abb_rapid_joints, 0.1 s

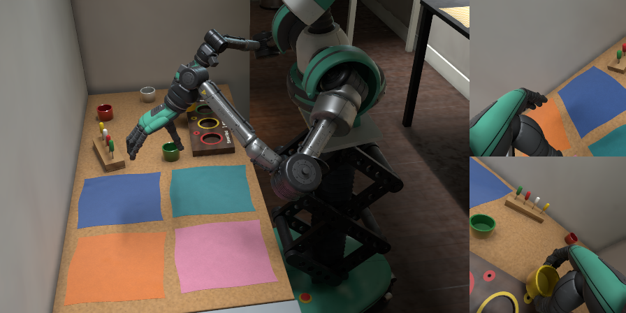R joints 22 57 -16 138 38 -89 47, 434 -223 907, 0 0 -100, 100 -2 0, 49, tips 15 15 124, 24 79 125, 6 79 126, -10 43 56, -22 41 51. L joints 58 49 -25 113 50 -98 34, 540 254 1026, 0 0 -100, -100 0 0, 96, tips 15 12 123, 21 -106 124, 4 -106 125, -12 -107 122, -28 -104 102. Torso joints 221. Base. Camera 500 1403 1763, -11 -82 -56, -99 15 -1
T_ROB_R: MoveAbsJ [22.0,56.5,-15.8,138.3,38.3,-89.3,47.3], vmax, fine, tool0;
T_ROB_R: g_MoveTo 49.2;
T_ROB_R: Set_thumb [15.5,14.9,124.4];
T_ROB_R: Set_index [23.7,79.0,125.4];
T_ROB_R: Set_middle [6.3,79.4,125.6];
T_ROB_R: Set_ring [-10.0,42.9,55.9];
T_ROB_R: Set_little [-21.9,41.5,51.1];
T_ROB_L: MoveAbsJ [58.3,48.5,-24.9,112.7,49.9,-98.4,33.5], vmax, fine, tool0;
T_ROB_L: g_MoveTo 96.0;
T_ROB_L: Set_thumb [15.1,12.0,123.1];
T_ROB_L: Set_index [21.1,-105.7,124.2];
T_ROB_L: Set_middle [4.0,-106.2,125.3];
T_ROB_L: Set_ring [-12.5,-106.9,121.5];
T_ROB_L: Set_little [-28.1,-104.5,102.2];
Set_torso [221.2];
Set_base [0.0,0.0,0.0];

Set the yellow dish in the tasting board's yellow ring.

T_ROB_R: MoveAbsJ [19.4,57.3,-15.8,143.4,37.3,-91.1,50.1], vmax, fine, tool0;
T_ROB_R: g_MoveTo 34.4;
T_ROB_R: Set_thumb [16.2,29.1,122.4];
T_ROB_R: Set_index [22.9,71.6,124.7];
T_ROB_R: Set_middle [6.3,70.8,123.4];
T_ROB_R: Set_ring [-10.2,43.2,55.8];
T_ROB_R: Set_little [-21.2,40.6,51.9];
T_ROB_L: MoveAbsJ [58.3,48.5,-25.0,112.6,49.8,-98.4,33.5], vmax, fine, tool0;
Set_base [-0.1,-0.2,0.0];
